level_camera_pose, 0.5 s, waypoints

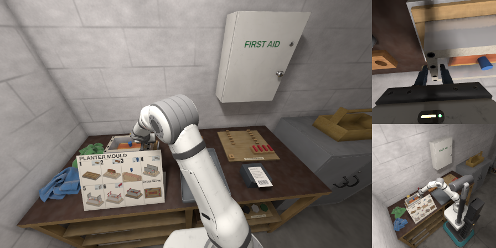R -240 574 590, -5 83 56, -100 0 -9, 32. Base. Head -5 36. Camera 704, 0 59 81, 100 0 0
R440643398495583556400500491032 B500500500 E500500

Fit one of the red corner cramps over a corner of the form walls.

R447630397501585552400500502023
